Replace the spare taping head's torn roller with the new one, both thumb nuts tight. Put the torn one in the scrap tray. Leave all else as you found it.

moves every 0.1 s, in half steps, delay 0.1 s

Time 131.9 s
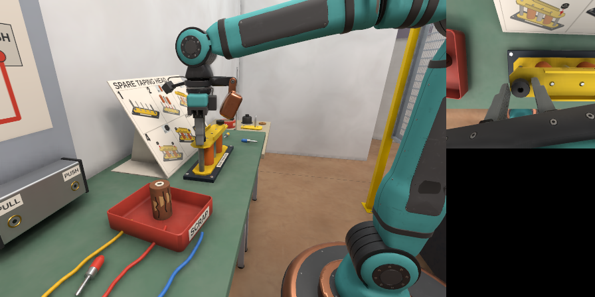C520 R489552398500600500499500600038

hold
R500498500500492500500
R500498500500454500500
R502498500500412500500
R502498500500380500500
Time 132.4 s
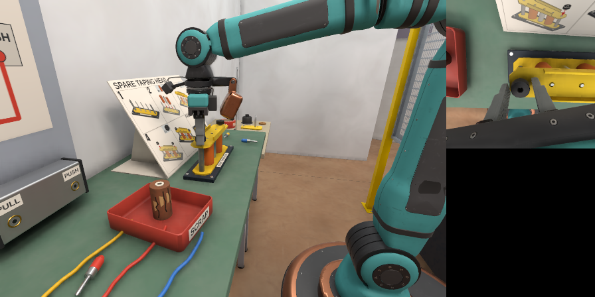C520 R489552399500600500485500599038

R502498500500370500500
R503498499500366500500
R501498498502366501500
R501496499501366501500
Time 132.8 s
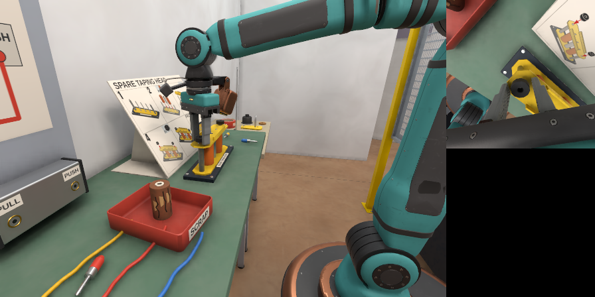C520 R489552399501600500420501560038

R502496499501366502500
R503498501500366500500
R502498500500366500500
R502498500500366500500
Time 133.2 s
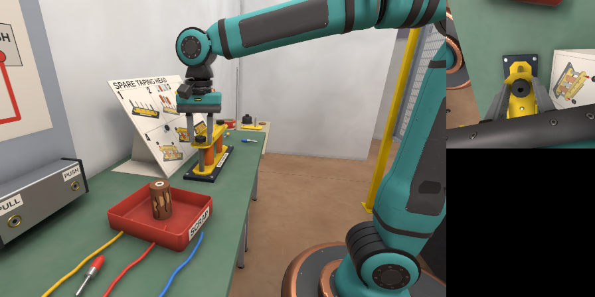C520 R489552398500600500400500494038

R502496499500366500500
R503498499500366500500
R503498500499366502500
R500498500498366501500
